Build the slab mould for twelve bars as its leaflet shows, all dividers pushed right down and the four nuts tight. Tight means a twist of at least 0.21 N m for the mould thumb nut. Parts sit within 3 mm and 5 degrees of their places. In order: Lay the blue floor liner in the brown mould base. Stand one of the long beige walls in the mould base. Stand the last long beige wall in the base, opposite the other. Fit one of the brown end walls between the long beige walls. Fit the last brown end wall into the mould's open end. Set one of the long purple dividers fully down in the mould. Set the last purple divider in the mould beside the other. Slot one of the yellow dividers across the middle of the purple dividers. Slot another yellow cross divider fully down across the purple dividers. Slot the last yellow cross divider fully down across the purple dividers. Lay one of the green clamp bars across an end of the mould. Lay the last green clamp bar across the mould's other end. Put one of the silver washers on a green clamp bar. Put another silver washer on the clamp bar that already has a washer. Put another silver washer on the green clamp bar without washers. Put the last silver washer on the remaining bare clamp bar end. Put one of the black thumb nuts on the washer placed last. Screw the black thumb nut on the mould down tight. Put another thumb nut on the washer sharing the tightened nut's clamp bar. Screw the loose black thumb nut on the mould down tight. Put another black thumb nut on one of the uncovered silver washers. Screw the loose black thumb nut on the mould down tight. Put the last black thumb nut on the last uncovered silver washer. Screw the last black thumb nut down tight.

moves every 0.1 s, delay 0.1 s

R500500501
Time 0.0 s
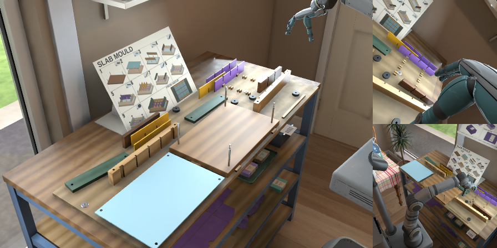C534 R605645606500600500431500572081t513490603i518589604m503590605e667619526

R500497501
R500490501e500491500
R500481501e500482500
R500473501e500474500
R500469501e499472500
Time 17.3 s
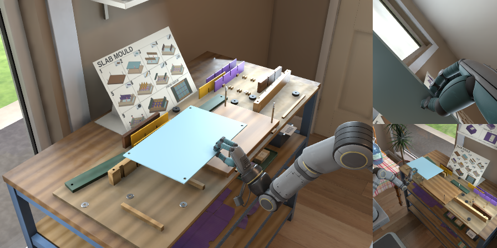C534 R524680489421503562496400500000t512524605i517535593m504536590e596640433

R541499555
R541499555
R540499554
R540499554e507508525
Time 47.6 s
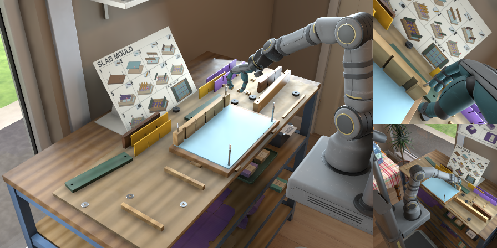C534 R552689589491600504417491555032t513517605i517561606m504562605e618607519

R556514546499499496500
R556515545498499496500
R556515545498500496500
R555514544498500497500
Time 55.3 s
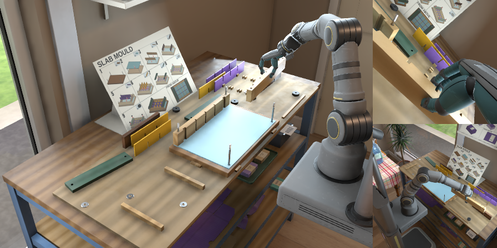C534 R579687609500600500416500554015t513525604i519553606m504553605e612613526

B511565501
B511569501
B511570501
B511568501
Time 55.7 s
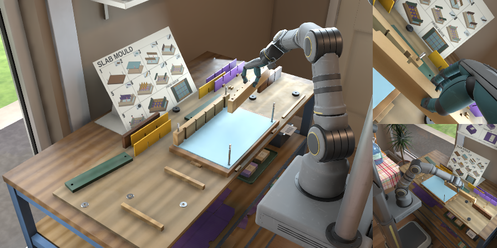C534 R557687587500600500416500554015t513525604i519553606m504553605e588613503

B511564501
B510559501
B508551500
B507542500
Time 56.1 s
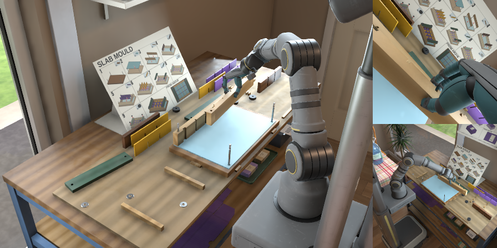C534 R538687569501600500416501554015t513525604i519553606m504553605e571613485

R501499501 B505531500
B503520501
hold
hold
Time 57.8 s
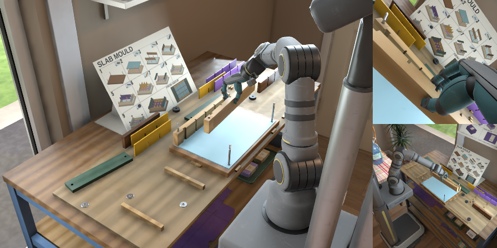C534 R543681549500600500417500556015t513525604i519553606m504553605e569606464

R538490453499502500500
R534491458499502500500
R525494469499502499500
R517496479
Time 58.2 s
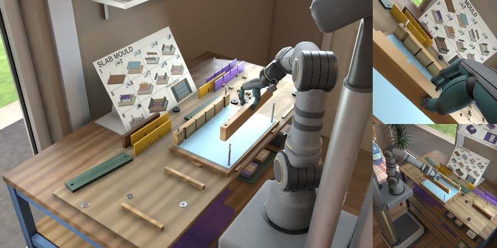C534 R555678534500600501418499558015t513525604i519553606m504553605e572604449

R509497489
hold
hold
hold
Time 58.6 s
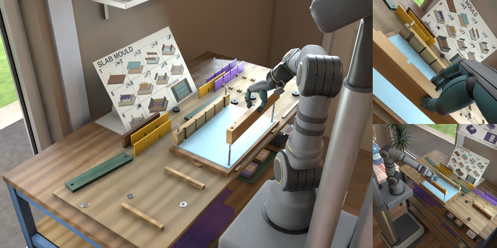C534 R557677531500600500419500558015t513525604i519553606m504553605e573604446

hold
R499503500500500501500
R498505499500501502500
R498507499
R499506500
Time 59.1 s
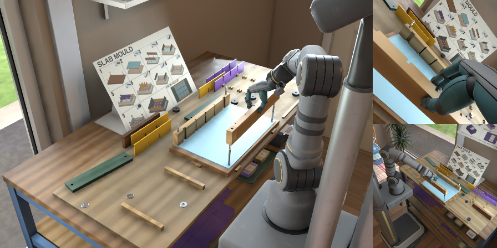C534 R557678531500600500419500558015t513525604i519553606m504553605e573604446

R499505500
R499504501
R499504500
hold
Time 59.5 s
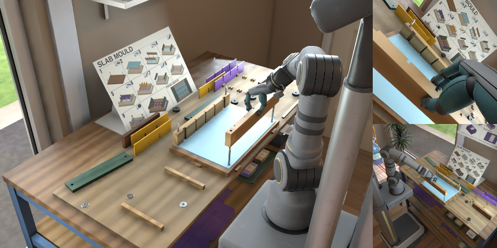C534 R557680531499600500419499559015t513525604i519553606m504553605e573604446

R500503500
R500503501
R500503501
hold
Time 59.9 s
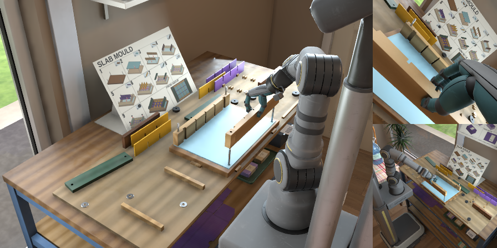C534 R557682531499600500419499559015t513525604i519553606m504553605e573604447

hold
hold
R499503500
R499508500
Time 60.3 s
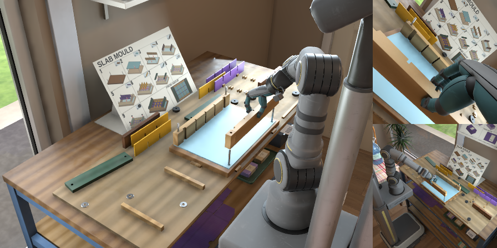C534 R557682531499600500419499559015t513525604i519553606m504553605e573604447

R499516500
R500521501
R500526501
R500528500
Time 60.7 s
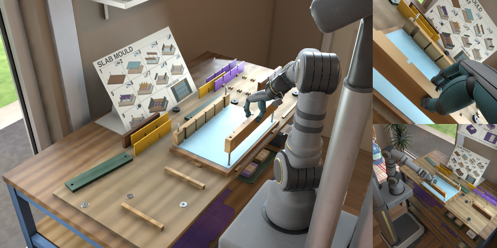C534 R557689531499600500419499559015t513525604i519553606m504553605e572604451

R500527500
R500525499
R500521500
R500516500
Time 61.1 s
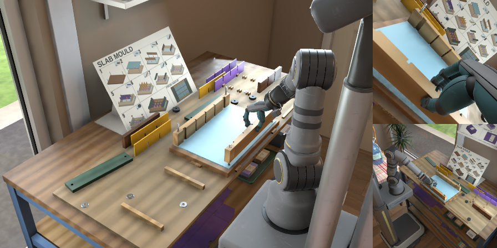C534 R557698531499600500419499559015t513525604i519553606m504553605e572605456

R500512500
R500508500
hold
hold
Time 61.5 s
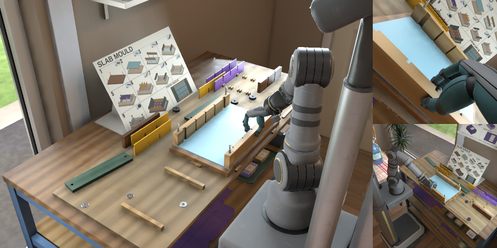C534 R557701531499600500419499559015t513525604i519553606m504554605e571605458

hold
Rt501510498i500495499m500496499
Rt500503499i500498499m500499499
Rt500499500i500501500m500501500
Rt500499500i500501500m500501500
Rt500498500i500502500m500502500
Rt500498500i500502500m500502500
Rt500494500i500507500m500506500
Ri499506499m500505500
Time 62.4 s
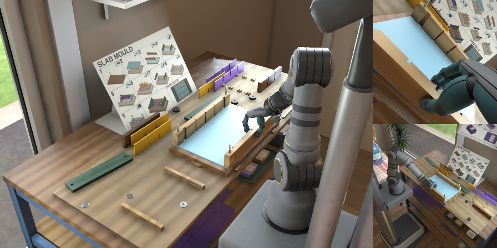C534 R557701531499600500419499559023t513522605i519557606m504557605e571605458

Ri499504499m500503500
Ri499501499
hold
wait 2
R499495501i500499500
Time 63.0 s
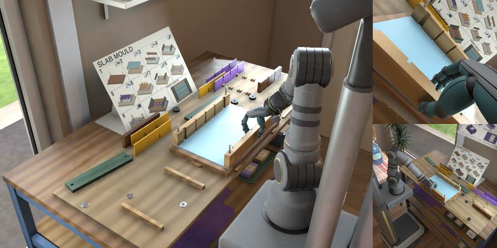C534 R557701531499600500419499559030t513518605i518561605m503561605e571605458

R499489501
R499478501
R498470500
R493464500
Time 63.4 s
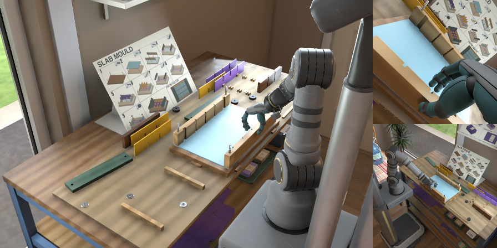C534 R557695531499600500419499559030t513518605i518560605m503561605e572604454

R485463500
R471470501
R458480501
R445491502
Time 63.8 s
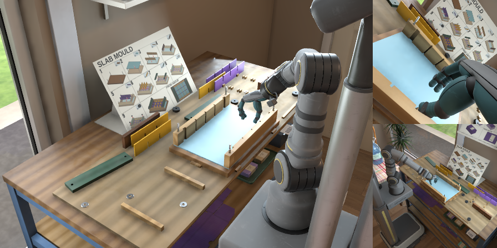C534 R549685531499600500419499559030t513518605i518560605m503561605e572604448

R438497502500499500500
R434501502
R432501502
R432502501
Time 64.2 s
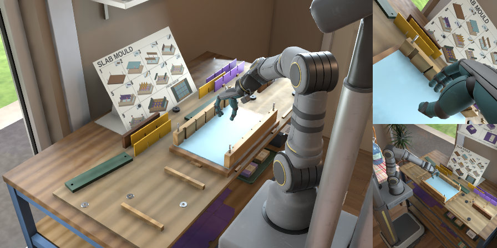C534 R528684532500600500419500558030t513518605i518560605m503561605e570604451

R431501501
R432502501
R432502501
R432502501500499500500
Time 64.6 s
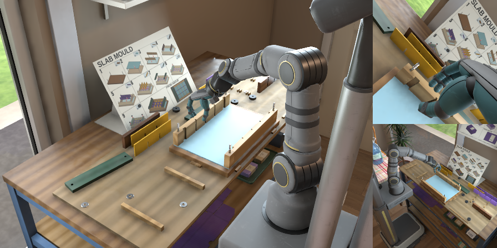C534 R505685532500600500419500558030t513518605i518560605m503561605e564605458

R431502501
R432502502
R432502502
R432502502
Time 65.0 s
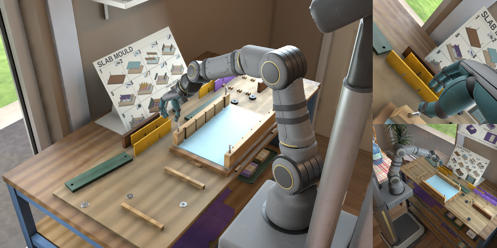C534 R482685532500600499418500558030t513518605i518560605m503561605e554609466

R432503502
R434503502
R437505501
R446511501
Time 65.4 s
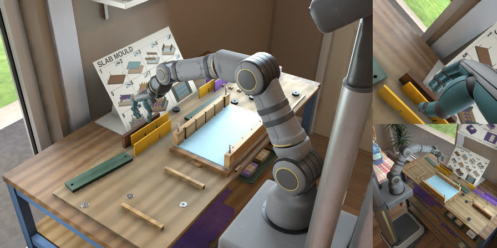C534 R460686533500600499418501558030t513518605i518560605m503561605e540617472

R457519502
R473526502
R485529502
R494526501
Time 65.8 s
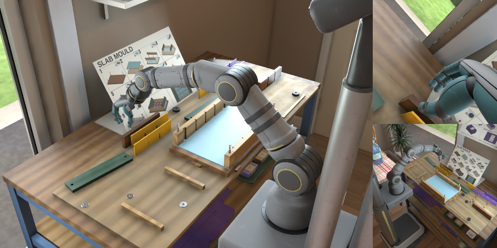C534 R448694533500600499418500558030t513518605i518560605m503561605e531626475

R499519501
R500510501
R501505501
hold
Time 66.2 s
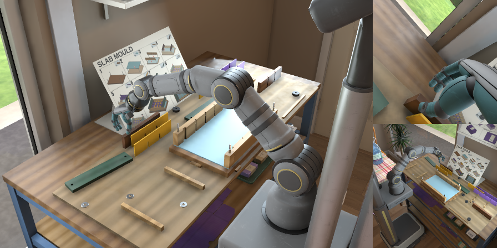C534 R447699533500600500418500558030t513518605i518560605m503561605e530627476

R501500500
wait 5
R501500501
hold
hold
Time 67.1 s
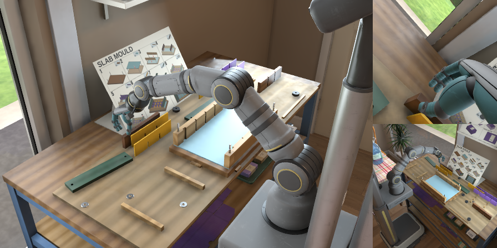C534 R448699533500600500418500558030t513518605i518560605m503561605e530627476

R501500500
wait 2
R500501500t500503500i500499500m500499500
R500503500t500507499i500497500m500498500
R500508500t500502500i500499500m500499500
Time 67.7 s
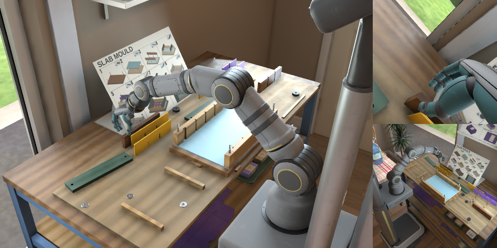C534 R448699533500600500418500558028t513519605i518560605m503560605e530627476

R501512500501499499500i500499500m500499500
R501515500
R501516500
R500514500500500500500
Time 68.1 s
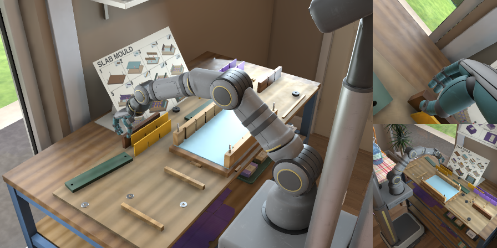C534 R448703533500600501418500557025t513521605i518558605m504559605e529628476

R500511500
R500507500
hold
hold
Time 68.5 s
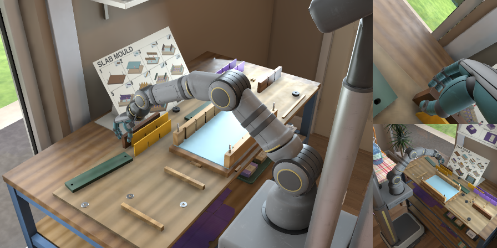C534 R448707533500600500418500557025t513521605i518558605m504559605e528630477

hold
Rt500503500i500498500m500497500
Rt500505500i500496500m500495500
R501499501t500505500i500496500m500495500
Rt500505500i500496500m500495500
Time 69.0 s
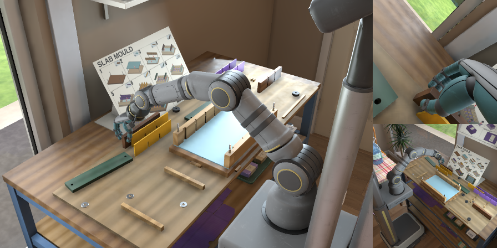C534 R448707533500600500418500557018t513524605i518555605m504555605e528630477

Rt500505500i500496500m500495500
Rt500505500i500496500m500495500
Rt500503500i500495500m500495500
Rt500500499i500495500m500500499
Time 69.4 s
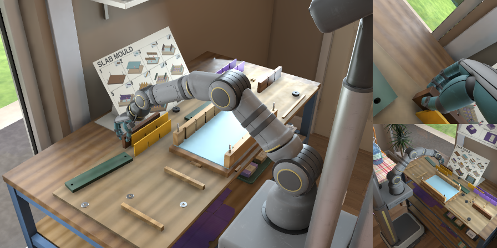C534 R448707533500600500418500557011t513527605i518552605m503551606e528630477

R500500500t500505498i500498499m500498499
Rt501510497i500497498m500498498
Ri500498498
Rt501509498
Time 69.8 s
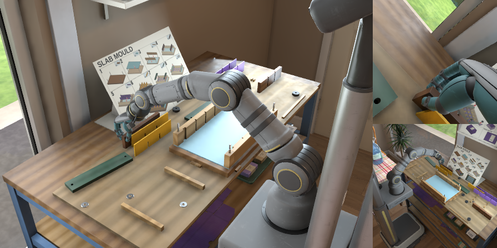C534 R448707533500600500418500557010t513528604i518551605m503551605e528630477

Rt500507498m500497499
Ri500496499
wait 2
R499499499
R497499496
R493500491
R490500487
